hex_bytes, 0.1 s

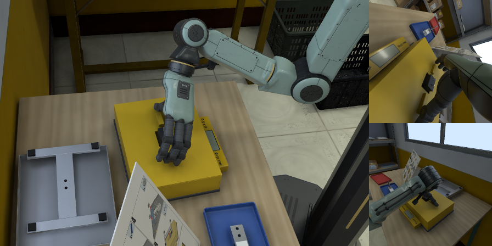R 13 868 743, -42 90 -11, 23 -1 -97, 115, tips 18 -36 133, 28 152 129, 5 145 135, -16 146 132. Base. Camera 951, 6 74 67, 100 -8 0

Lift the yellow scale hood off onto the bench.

80080080080080080000080283E8158007D182D8007DE81E800800800800800800
